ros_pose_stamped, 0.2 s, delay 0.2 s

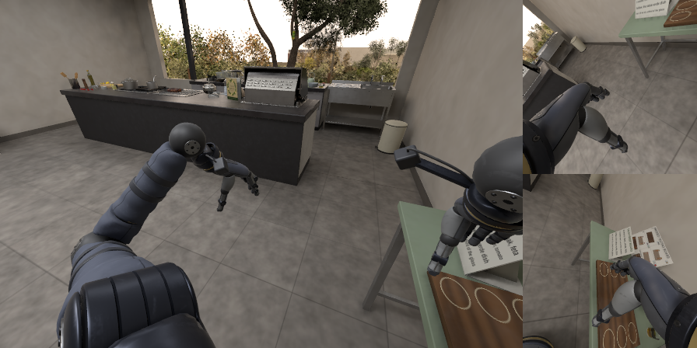R 507 57 328, 0 0 -100, 100 0 0, 96, tips 15 -12 123, 21 106 124, 4 106 125, -13 107 122, -28 104 102. L 349 468 267, 0 0 -100, -100 0 0, 96, tips 15 12 123, 21 -106 124, 4 -106 125, -13 -107 122, -28 -104 102. Base. Camera 108 71 619, 54 67 -51, 78 -63 0
right_pose: {position: {x: 0.5068, y: 0.0568, z: 0.3278}, orientation: {x: -0.707, y: -0.707, z: 0.001, w: 0.001}}
right_gripper: {position: 0.0960}
right_thumb: {thumb_x: 0.0149, thumb_y: -0.0120, thumb_z: 0.1231}
right_index: {index_x: 0.0211, index_y: 0.1057, index_z: 0.1242}
right_middle: {middle_x: 0.0040, middle_y: 0.1063, middle_z: 0.1253}
right_ring: {ring_x: -0.0125, ring_y: 0.1067, ring_z: 0.1216}
right_little: {little_x: -0.0282, little_y: 0.1044, little_z: 0.1022}
left_pose: {position: {x: 0.3489, y: 0.4684, z: 0.2667}, orientation: {x: 0.707, y: -0.707, z: 0.000, w: 0.001}}
left_gripper: {position: 0.0960}
left_thumb: {thumb_x: 0.0151, thumb_y: 0.0120, thumb_z: 0.1231}
left_index: {index_x: 0.0211, index_y: -0.1057, index_z: 0.1242}
left_middle: {middle_x: 0.0040, middle_y: -0.1062, middle_z: 0.1253}
left_ring: {ring_x: -0.0125, ring_y: -0.1069, ring_z: 0.1215}
left_little: {little_x: -0.0281, little_y: -0.1044, little_z: 0.1022}
base: {forward: 0.0000, left: 0.0000, turn_left: 0.000}

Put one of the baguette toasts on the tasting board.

right_pose: {position: {x: 0.5054, y: 0.0554, z: 0.3285}, orientation: {x: -0.707, y: -0.707, z: 0.001, w: 0.000}}
left_pose: {position: {x: 0.3486, y: 0.4678, z: 0.2675}, orientation: {x: 0.707, y: -0.707, z: 0.000, w: 0.000}}
base: {forward: 0.0027, left: -0.0002, turn_left: -0.245}
